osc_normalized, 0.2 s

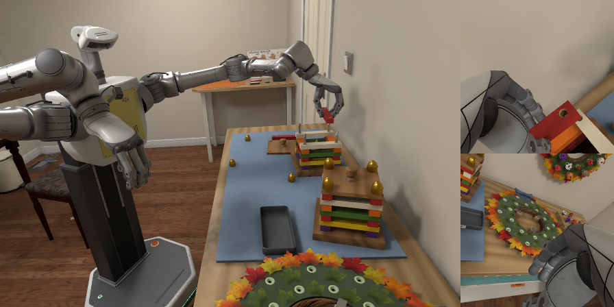R 544 -342 260, 0 0 -100, 98 -17 0, 30, tips 15 28 134, 25 73 135, 7 74 135, -11 74 132. L 820 323 216, 0 -1 -100, -95 -31 1, 19, tips 16 -33 134, 25 -68 135, 6 -68 135, -12 -66 131. Base. Camera 1020 -729 558, -46 78 -42, 88 47 -8

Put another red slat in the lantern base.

[0.001, -0.002, -0.001, 0.000, 0.000, 0.000, 0.42, 0.000, 0.000, 0.000, 0.000, 0.000, 0.000, 0.000, 0.000, 0.000, 0.000, 0.000, 0.000, 0.116, -0.002, -0.014, 0.002, -0.005, 0.109, 0.92, 0.000, 0.000, 0.000, 0.000, 0.000, 0.000, 0.000, 0.000, 0.000, 0.000, 0.000, 0.000, 0.000, 0.000, 0.000]
